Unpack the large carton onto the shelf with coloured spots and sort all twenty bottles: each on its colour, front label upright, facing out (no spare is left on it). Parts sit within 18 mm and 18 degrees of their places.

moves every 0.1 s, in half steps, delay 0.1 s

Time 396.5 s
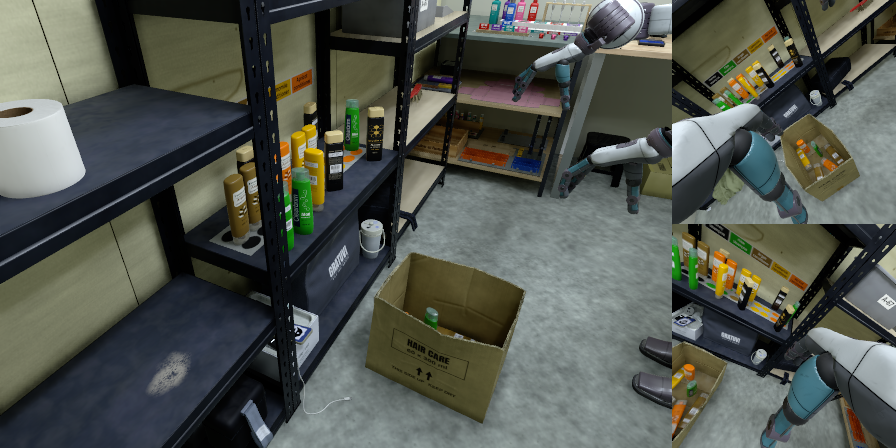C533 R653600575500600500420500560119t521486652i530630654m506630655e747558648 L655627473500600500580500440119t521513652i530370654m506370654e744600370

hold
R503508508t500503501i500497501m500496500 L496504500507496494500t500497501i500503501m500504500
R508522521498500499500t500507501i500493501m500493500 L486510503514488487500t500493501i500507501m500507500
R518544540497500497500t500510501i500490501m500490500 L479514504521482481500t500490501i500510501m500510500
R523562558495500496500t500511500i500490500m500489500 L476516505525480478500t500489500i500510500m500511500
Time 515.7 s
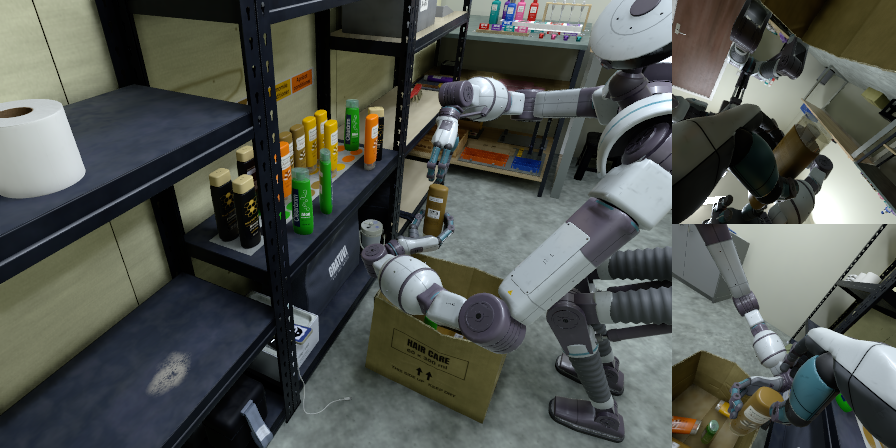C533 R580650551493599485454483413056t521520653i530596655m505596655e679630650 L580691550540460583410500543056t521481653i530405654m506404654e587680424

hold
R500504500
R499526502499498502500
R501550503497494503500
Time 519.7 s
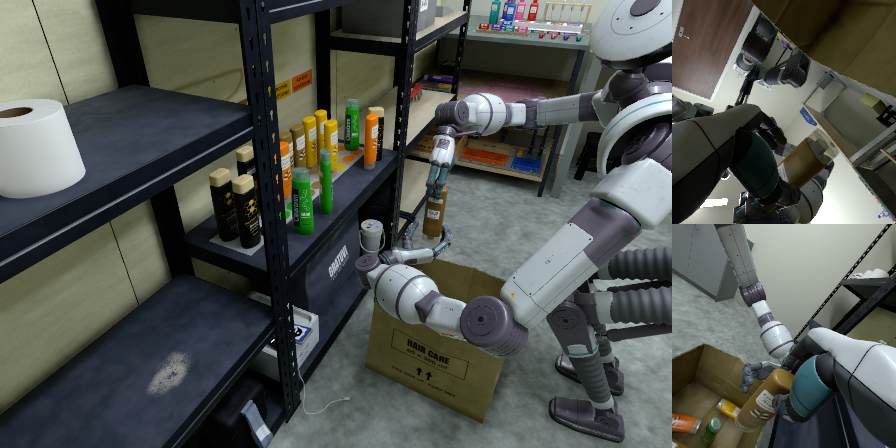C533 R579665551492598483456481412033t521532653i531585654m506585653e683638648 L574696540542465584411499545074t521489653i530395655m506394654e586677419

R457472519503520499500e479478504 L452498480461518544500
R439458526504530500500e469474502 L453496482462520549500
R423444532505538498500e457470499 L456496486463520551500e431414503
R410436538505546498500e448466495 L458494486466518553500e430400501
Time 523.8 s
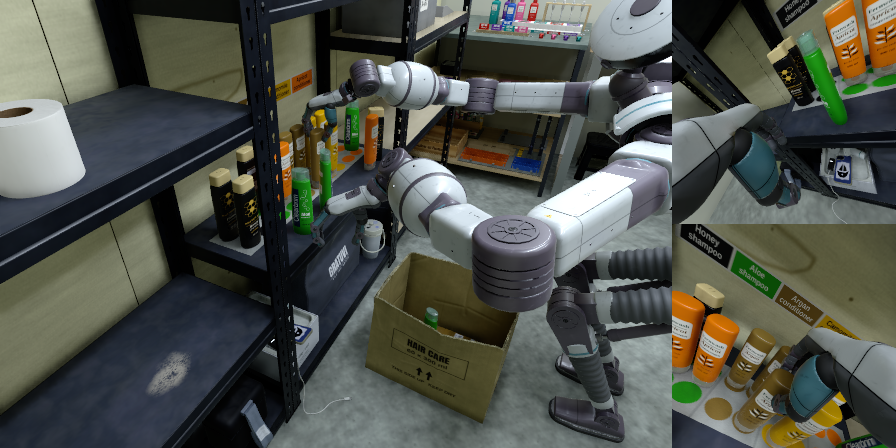C533 R484635594484598509413482546033t523531653i530585655m506584653e621612618 L501666486485599498598515511074t521489653i530395655m506394654e566599378

Rt499500500i501500500m500501500
Rt500499500i500501500
Ri500501500m500501500
Rt500500499i500501500m500501500
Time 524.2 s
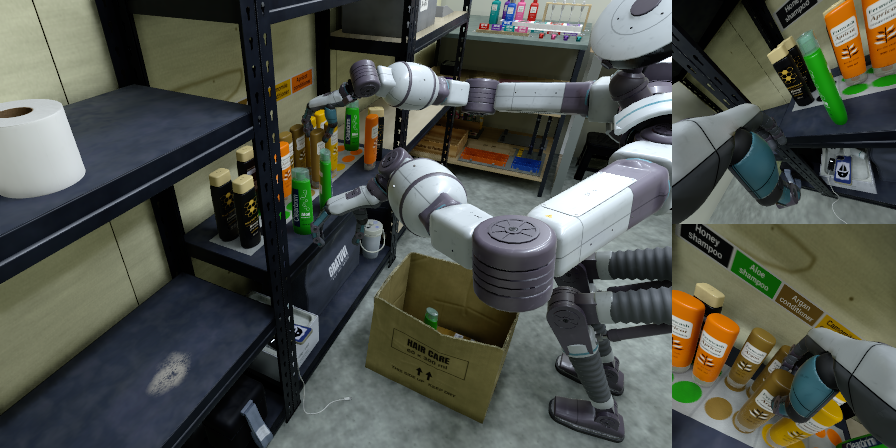C533 R484635594484598509413482546037t522529653i530587655m506586654e621612618 L501666486485599498598515511074t521489653i530395655m506394654e566599378

Rt500498500i500503500m500504500
Rt500496500i500504500m500504500
hold
Ri500501500m500501500
R500496500t500498500i500501500m500502500
R500480500t499497501i499502500m500504501
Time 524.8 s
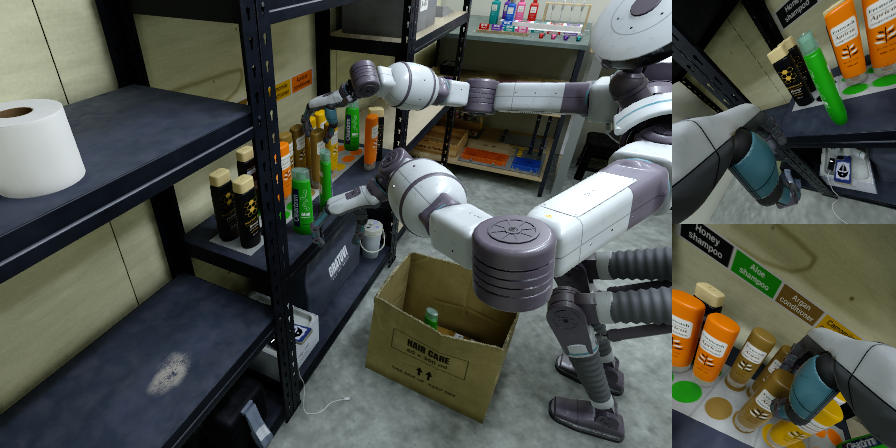C533 R484635594484598509413482546044t522525653i531591655m506590654e621612618 L501666486485599498598515511074t521489653i530395655m506394654e566599378

R500462500
R502452501t499498500e495470502
R506456502503500499500i500501500
R523468517506502496500t500499500i500502500m500501500
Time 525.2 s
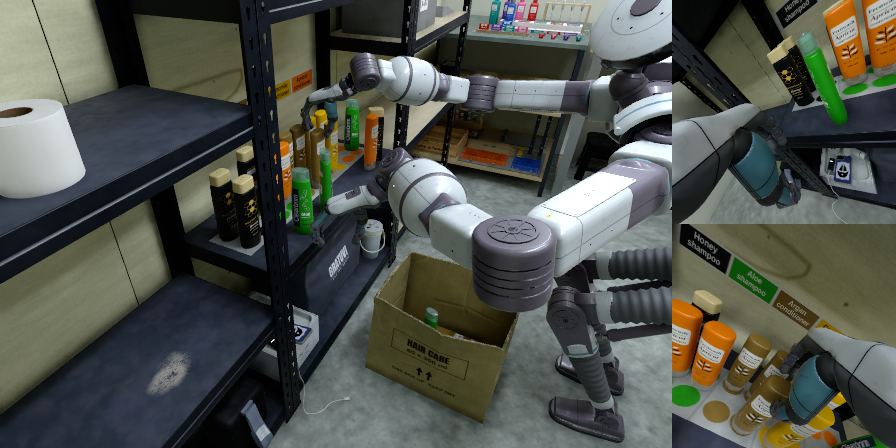C533 R484629594484598509413482546050t522522654i530593655m506593655e621609618 L501666486485599498598515511074t521489653i530395655m506394654e566599378

R545482532509502493500t500499500
R571496552515504491500t500498500i500502500m500502500
R590502565520504489500t500499500e555494559
R601500569523506486500t500498500i500501500m500502500e564484564
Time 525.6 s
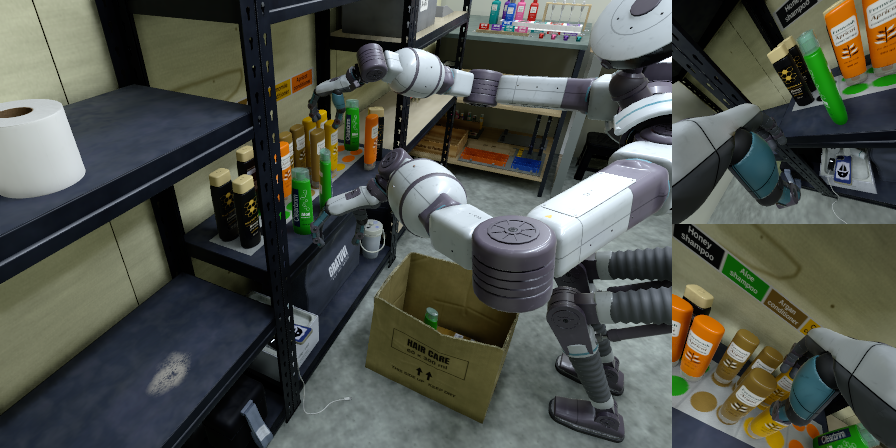C533 R493624600488598516413481546053t521521653i530595655m506594655e625606624 L501666486485599498598515511074t521489653i530395655m506394654e566599378

R601494569523506486500t500499500i500501500e564480560
R601492569522506483500e564482554
R600492571522506483500e564482549
R591494563520506485500e558484542
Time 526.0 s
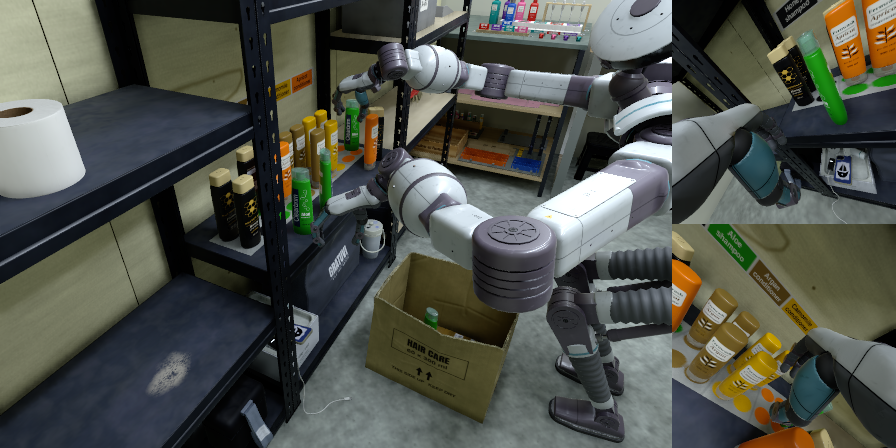C533 R514624615497595532414481547055t521520653i530596655m506596655e639603636 L501665486485599498598515511074t521489653i530395655m506394654e566599378

R574498551516506487500e549488534 L500500500
R549498534512504492500
R528500521507502494500
R513500510
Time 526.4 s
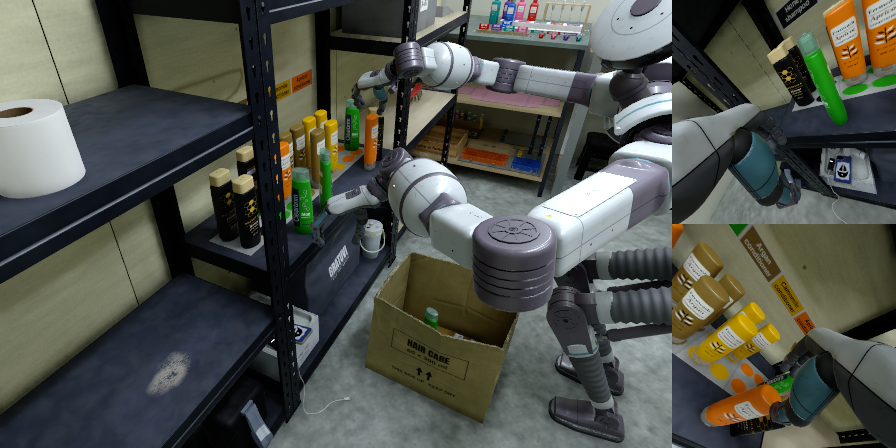C533 R530623627505590543414482547056t521520653i530596655m506596655e650601644 L501665486485599498598515511074t521489653i530395655m506394654e566599378

hold
hold
hold
R500522500
R500546500500502500500
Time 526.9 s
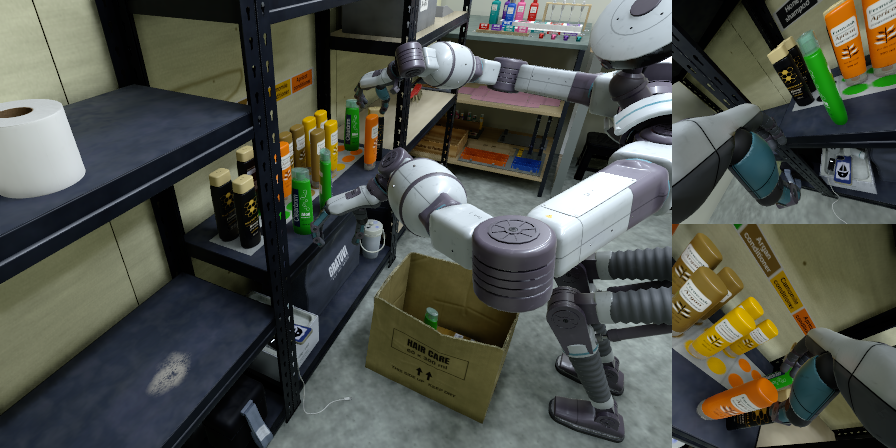C533 R531623628506589544414483548056t521520653i530596655m506596655e651601645 L501665486485599498598515511074t521489653i530395655m506394654e566599378

R500556500
R500548500t500502500i500498500m500498500e504516500
R500536500t500505500i500495500m500495500
R500526500t500508499m500497499
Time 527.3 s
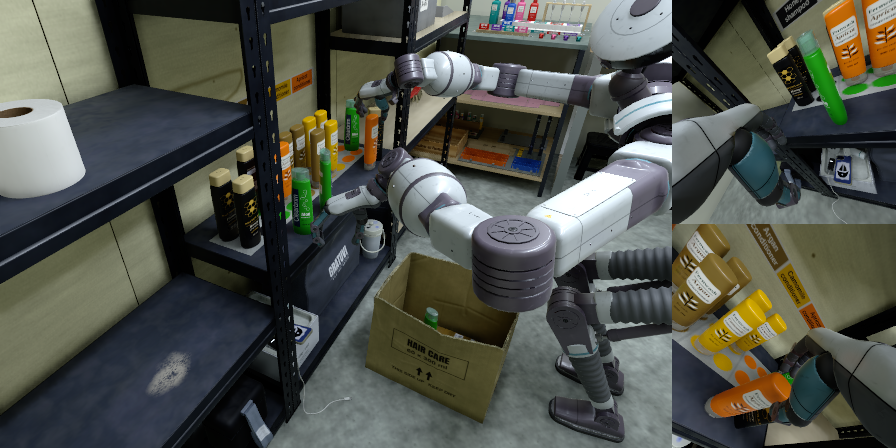C533 R531632628507589544414483548055t521520653i530596655m506596655e651605644 L501666486485599498598515511074t521489653i530395655m506394654e566599378

R500514500t500501500i500499500m500499500
R500506500t500502500i500498500m500497500
Rt500504500i500495500m500493500
Rt500508500i500492500m500490500
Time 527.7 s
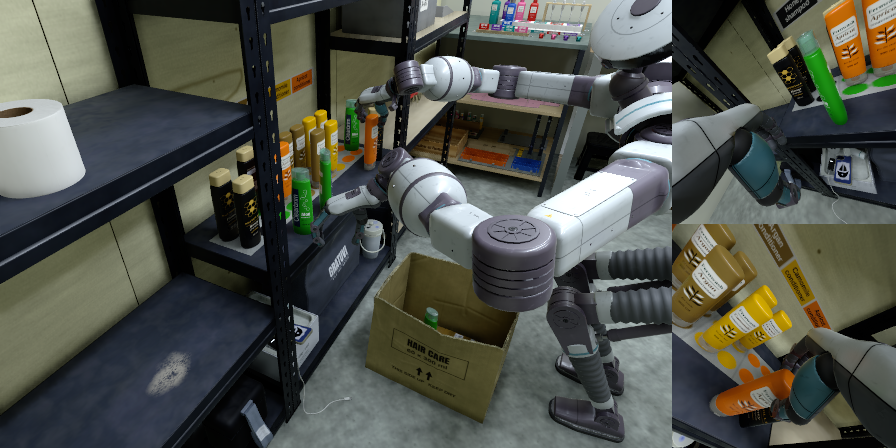C533 R531636628507589544414483548047t521525653i530592655m506593654e652607644 L501665486485599498598515511074t521489653i530395655m506394654e566599378

Rt500504500i500495500m500495500
Rt500498500i500495500m500499500
Rt501510498i500493498m500497499
Rt502524494i500485496m500492497
Rt503535489i500480493m500489496
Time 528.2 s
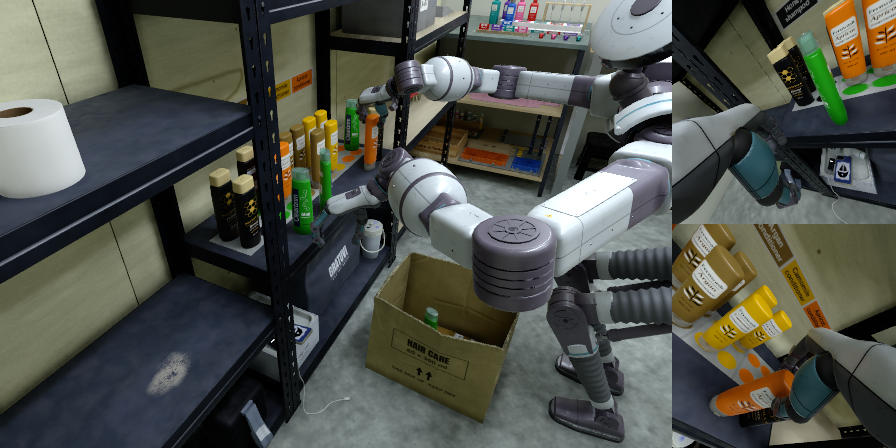C533 R531636628507589544414483548036t521528653i530584655m506585654e652607644 L501665486485599498598515511074t521489653i530395655m506394654e566599378

R500498500
R497486501t504534489i499478493m501488496
R492474503
R470472509496502500500t504533489
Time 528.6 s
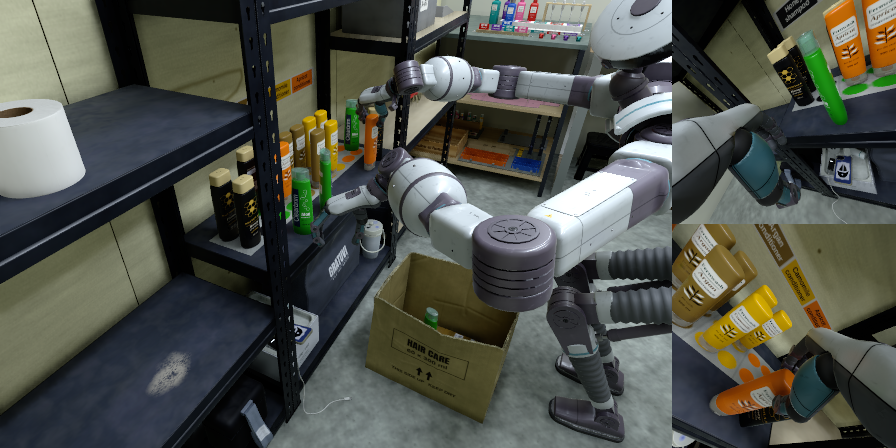C533 R531635628507589544414483548033t521531653i530584654m506584654e652607644 L501666486485599498598515511074t521489653i530395655m506394654e566599378

R450480515493502501500t503531490i500480494m500490497
R437490534493502501500t503529491i500482495m500491497e465488481
R436494553t502527492i500483495e468486482
R438494578504500502500t502526493e472486484
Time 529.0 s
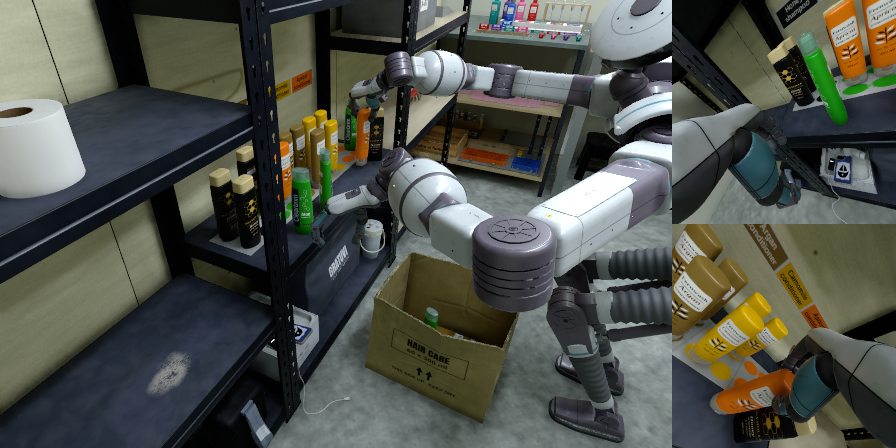C533 R522632632507591541415485550033t522531653i530584654m506584654e646605641 L501666486485599498598515511074t521489653i530395655m506394654e566599378

R438492593509498499500t502525494i499484496m500492498e473486482
R432494588507496499500t502524494e463484475
R424498570504496500500i499485496e450484463
R425504548t501523494i500486496m500493498e446488457
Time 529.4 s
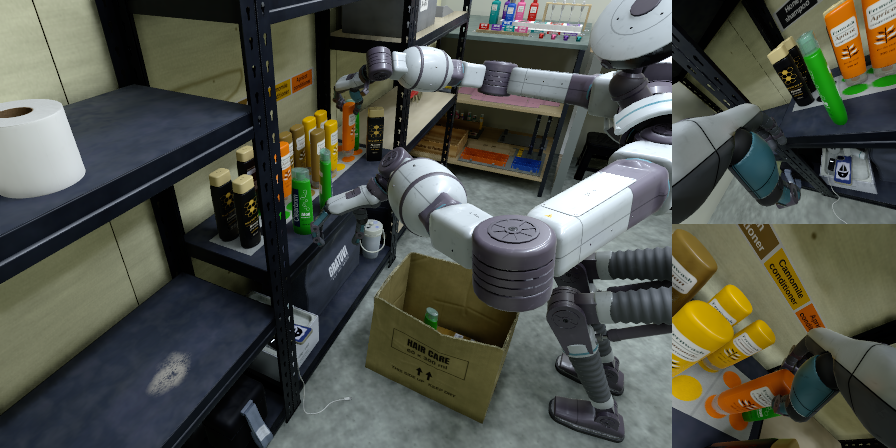C533 R509631649509590543414485549033t522530653i530584654m506584654e639601636 L501665486485599498598515511074t521489653i530395655m506394654e566599378

R432506532502496501500t501521494
R453508519t501520495i500487497m501494498
R471506512t501519495i499488497
R489502506t501520495
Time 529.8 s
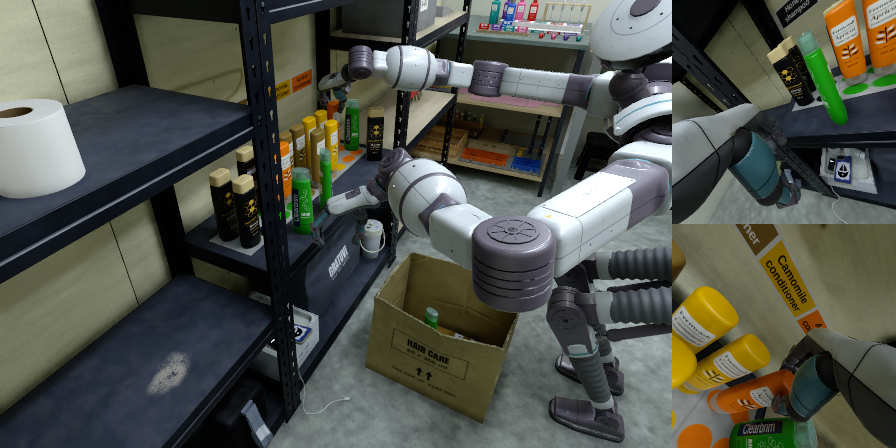C533 R496633656509590543413486548033t522530653i530584654m506584654e628599627 L501666486485599498598515511074t521489653i530395655m506394654e566599378

hold
R500498500
hold
R500500500
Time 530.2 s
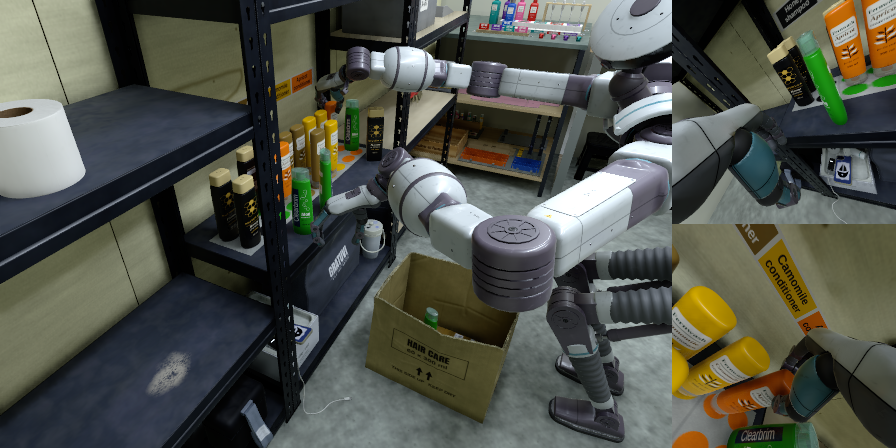C533 R494633657508590544413485547033t522530653i529584655m506584654e627600626 L501665486485599498598515511074t521489653i530395655m506394654e566599378

R501506498
R501512498502500501500
R500514500
R500512500t500515497i500490498m500495499
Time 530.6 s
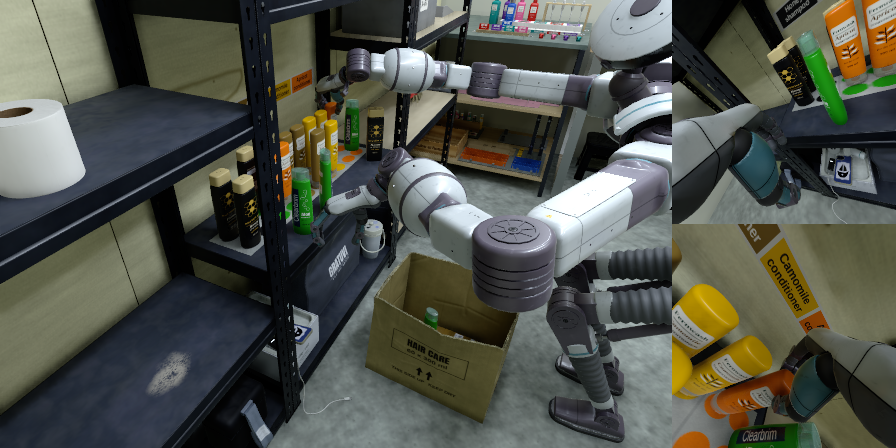C533 R494635657508589544413484547033t522530653i529584655m506584654e627601626 L501665486485599498598515511074t521489653i530395655m506394654e566599378

Rt500505499i500497499m500498499
Rt500499500i500501500m500501500
hold
Rt500499500i500501500m500501500
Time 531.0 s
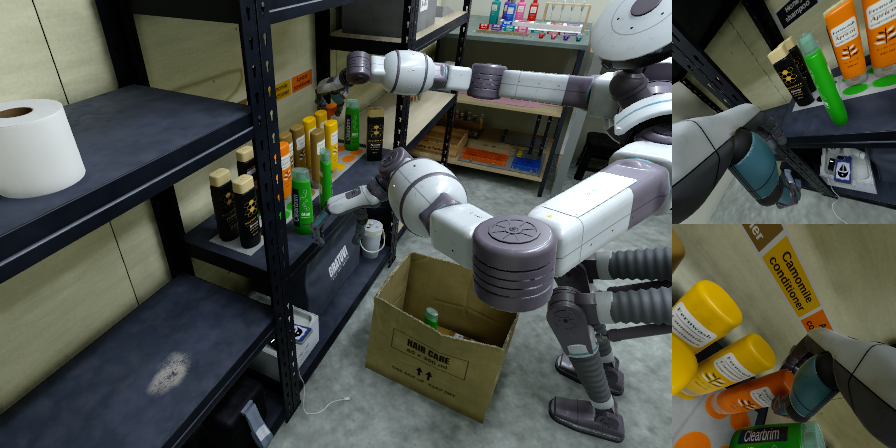C533 R494636657508589545413484547035t521529653i530585655m506585655e627601626 L501665486485599498598515511074t521489653i530395655m506394654e566599378

Rt501499500m500501500
Rt501497500i500503500m500503500
Rt501495500i500505500m500506500
Rt500497500m500504500
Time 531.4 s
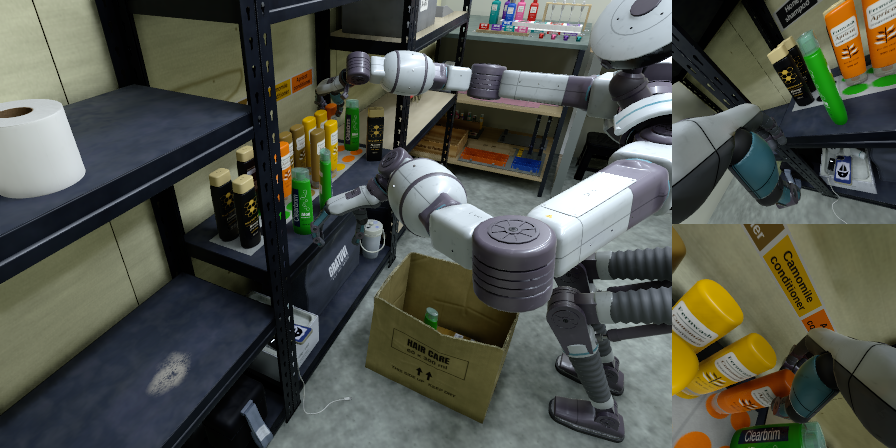C533 R494636657508589545413484547039t522527653i529587655m506587655e627601626 L501665486485599498598515511074t521489653i530395655m506394654e566599378

Ri500502500
R500496500m500501500 L499498502
R500480500t499498500i500502500m500503500 L501488513502504501500
R500462500 L503474529502506501500t500498500i500501500m500502500
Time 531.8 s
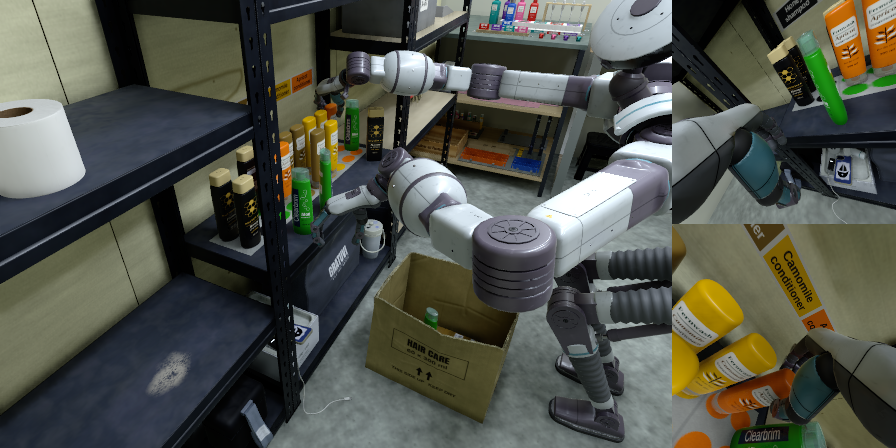C533 R494636657508589545413484547046t522524653i530591655m506591655e627601626 L501665486485599498598515511074t521489653i530395655m506394654e566599378

R503452499 L504454552504510500500t500497500m500501500
R509456495498500499500t500499500 L505436570504514500500t501490500i500506500m500503500
R524468484496498500500e521484522 L506424583506518501500t500497500i500503500e472476540
R541476470492496503500e542494540 L506418592506520501500t500496500i500505500m500505500e471470548
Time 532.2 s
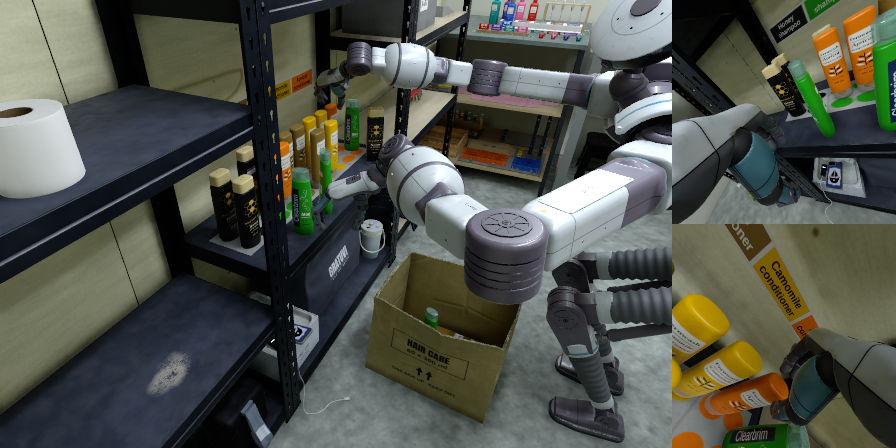C533 R495628657508589544413484547050t521523653i530593655m506594655e627598627 L502657495485599501599515504069t521485653i530397655m506396655e563598383

R562490461488496503500e559510551 L505416596506522501500t500498500i500505500m499505500e471472553
R573502451483496504500e567522553 L500416596507522499500m499505500e469474556
R585526443481496503500e577534555 L491422596507522499500t500496500m500502500e470476559
R596546434480494502500e584542553 L477424599507522499500t500488499i500508499m500504499e471476564
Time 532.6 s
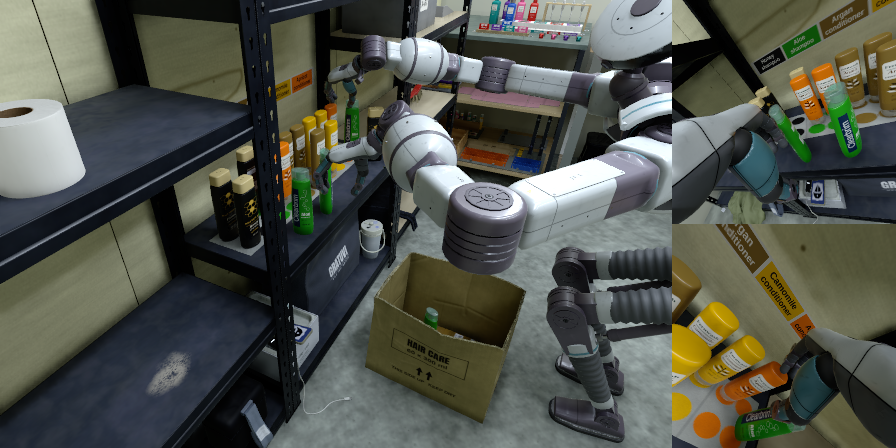C533 R506625649504592538412485545051t521522653i530593655m506594655e638599636 L503640515486599508598515490059t522481653i530403655m506402655e556592393

R597566437478494499500e583548544 L460436598507522499500t499500500i500501500m500501500e472482566
R590582443477496497500e575550534 L442448595510524498500t500503500i500498500m500501500e475488568
R580590450478498495500e565550526 L424466585510524498500e479494565
R575590456481500494500e560546522 L411482575509522499500e479500565
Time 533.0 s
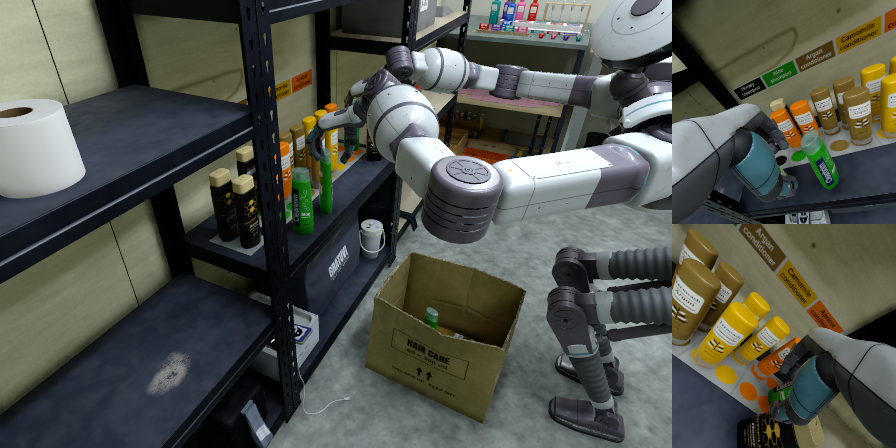C533 R525637636501597525411490544051t521522653i530593655m506594655e655608646 L495626536490598514596514475053t521478653i530406655m506404654e550588408

R572584464483500493500e558540518 L408492567508518501500e481504564
R572580468485500494500e556536516 L410496562508516501500e485508565
R580578467485502494500e565534517 L406500562508516501500e486510572
R591580465483502493500e574534516 L402506562508516501500e487512581
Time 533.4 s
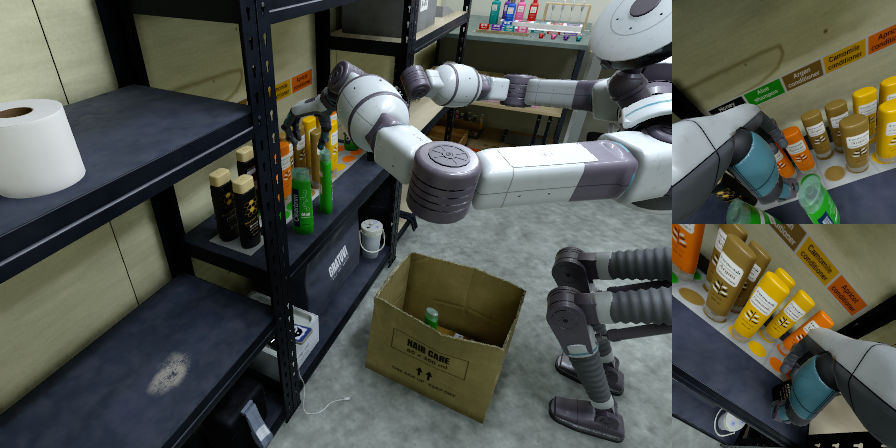C533 R540654627504599515410498544051t521522653i530593655m506594655e668617650 L477623551493598520591514462056t522480653i530404655m506404654e546588422

R599580466483502493500e582530518 L412508554507514503500e489512576
R603578468485502494500e586526517 L433506541506510502500
R606574467485504494500e585522515 L455506524505506504500
R604572466485504494500e585518510 L473504512
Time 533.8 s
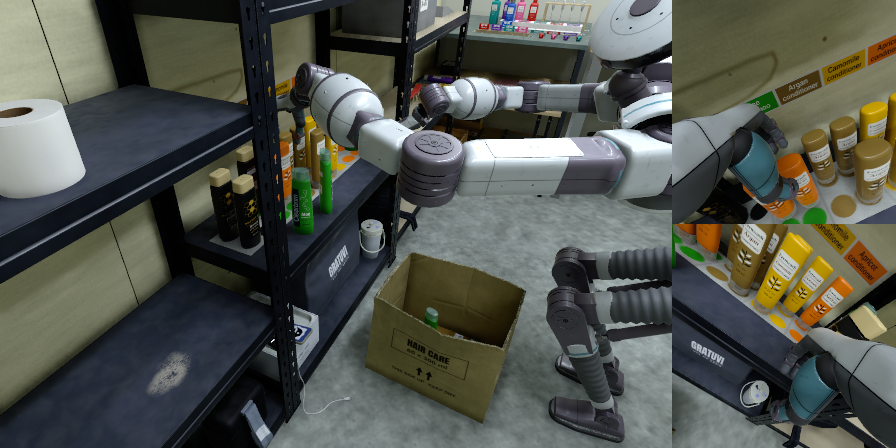C533 R560670620508600504411505545051t521522653i530593655m506594655e684623654 L460624563496597525587516453056t522480653i530404655m506404654e544590438

R591564470485504494500e573512507 L488504503
R574556475490502493500e559506506 L496502500502500501500
R550540485493502495500e539506501
R527524492495500496500 L498502499
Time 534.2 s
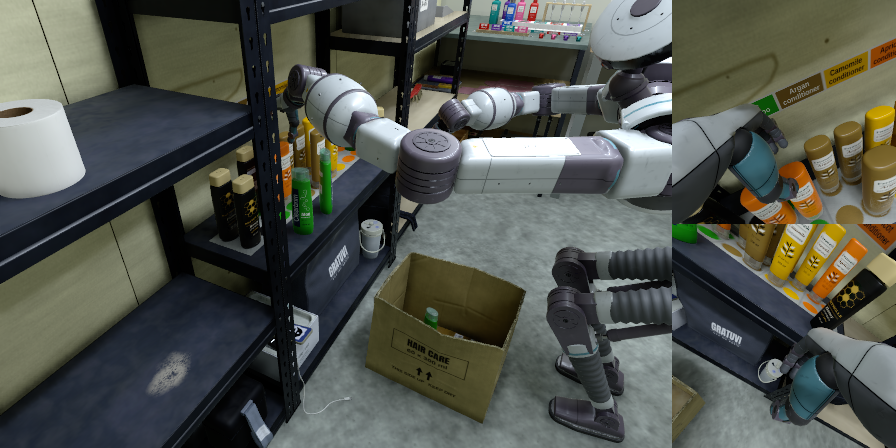C533 R579684613512599496412513546051t521522653i530593655m506594655e699626656 L457624565495596526586517452056t522480653i530404655m506404654e544590441

R512510497
R503504499498500499500
hold
R500500500
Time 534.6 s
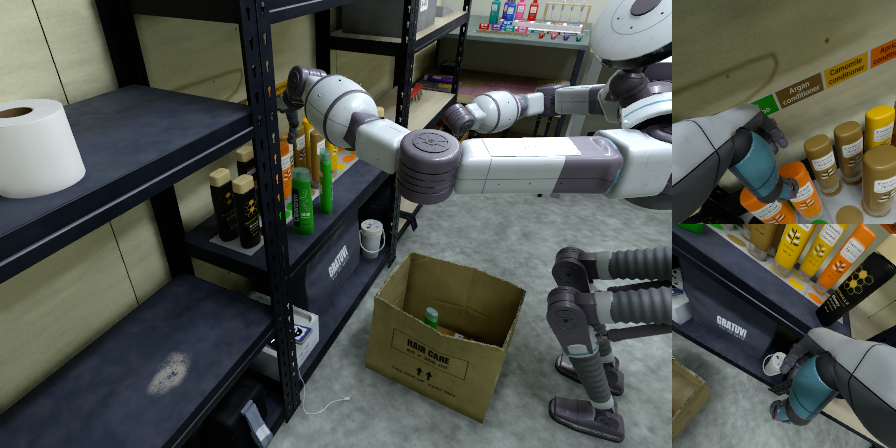C533 R583687612513599493413515546051t521522653i530593655m506594655e703627656 L456624565495596526586518452056t522480653i530404655m506404654e544590441

L500502500
L500520500
L499542502
L499552502
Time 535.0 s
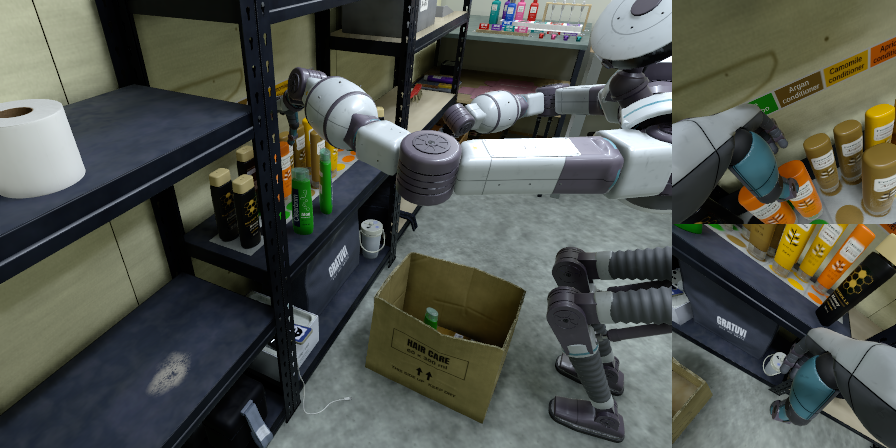C533 R583687612513599493413515546051t521522653i530593655m506594655e703627656 L456627565495596526586518452056t522480653i530404655m506404654e544591441

L499546502t500498500i500502500m500502500
L500532500t500495500i500505500m500505500
L501524498t500493500i500506500m500506500
L501514498t500491500i500508500m500508500
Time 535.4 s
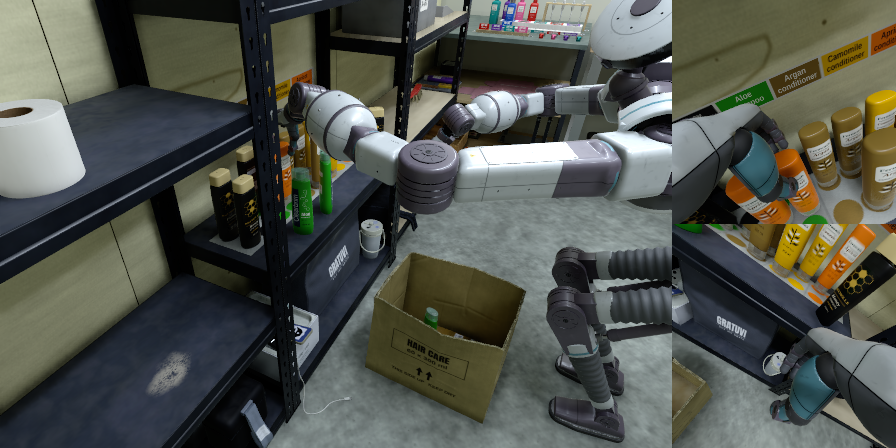C533 R583687612513599493413515546051t521522653i530593655m506594655e703627656 L456635565495596526586518452050t522477653i530407655m506407654e544596441

L500506500t500490500i500509500m500509500
Lt500492500i500505500m500505500
Lt500503500i499500500m500505500
Lt501490498i500508498m500503499
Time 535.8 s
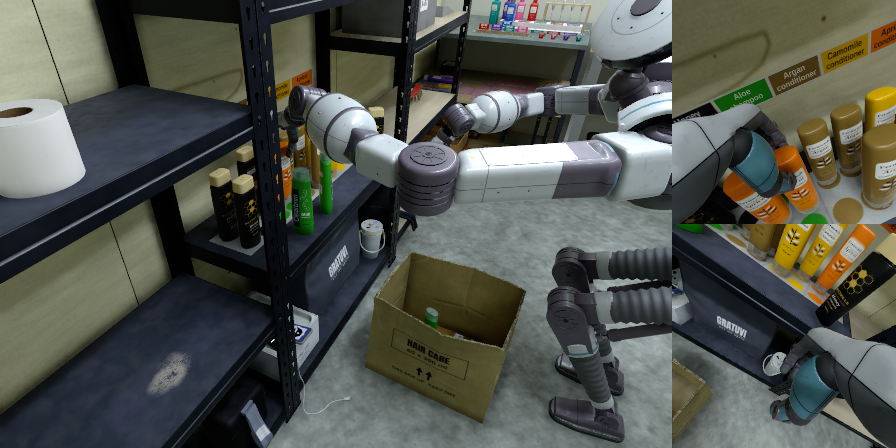C533 R583687612513599493413515546051t521522653i530593655m506594655e703627656 L456636565495596526586518452037t521471654i530413655m506415655e544597440

Lt502476493i500516495m500507497
Lt503465489i500522493m500509496
L500498500
L502486501t503466489i499522494m501511497
L508476501
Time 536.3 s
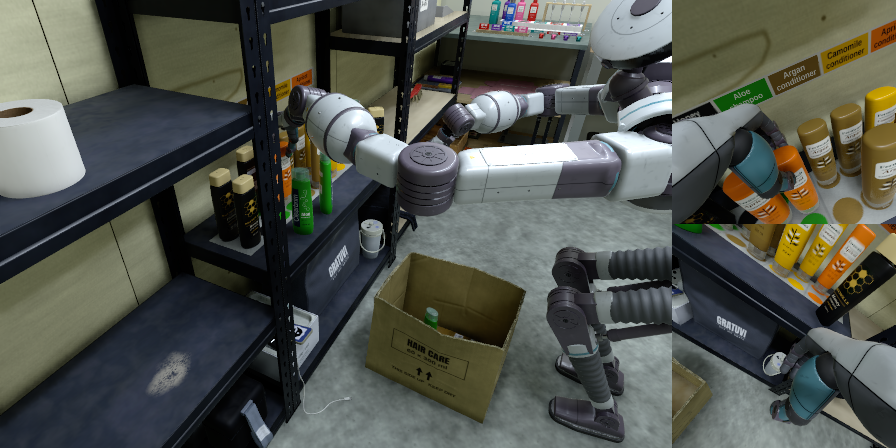C533 R583687612513599493413515546051t521522653i530593655m506594655e703627656 L456637565495596526586517452033t521469653i530415654m505416654e544597441

L524472506498502499500t504467490e499478493
L545474513496504498500t504470490i499520494m500509496
L575476523494504498500t504473492i500517495m500508497
L599476534493504497500t503476494i500515496m500507498
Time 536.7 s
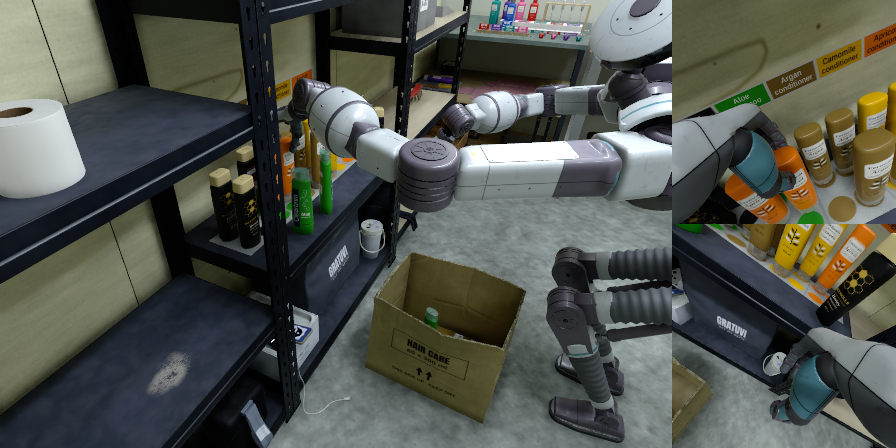C533 R583687612513599493413515546051t521522653i530593655m506594655e703627656 L461632566496597525586516451033t521469653i530416654m506417654e544594440

L610480543493506495500t503478494i500514496m501506498e501482503
L610482549493506495500t503479495i499513497e500482515
L600484551495504496500t503480495i499512497m500506498e499484523
L589488556495504496500t502481495e499488532
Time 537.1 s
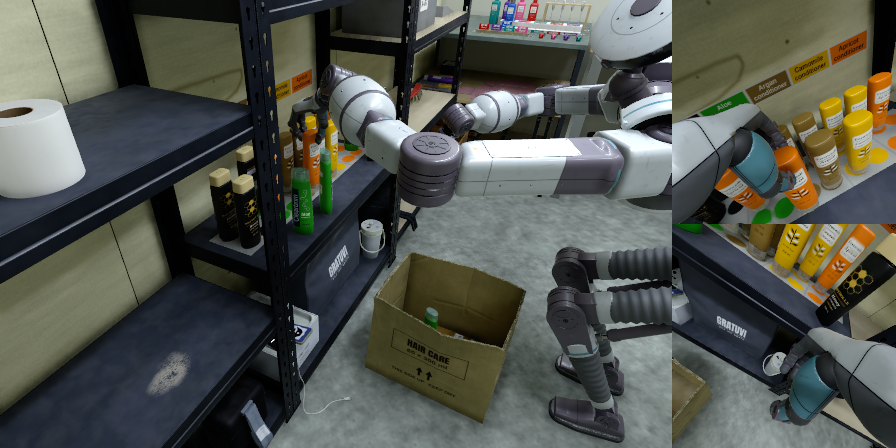C533 R583687612513599493413515546051t521522653i530593655m506594655e703627656 L482629574499598521584513447033t521470653i530416654m506416654e544591440

L583488566t502480495m500505498e499488548
L581488580499502497500t502479495i500513497e500490561
L574492597502502496500t503477494i500514496m501506498e502494577
L562496609503500497500e506496592
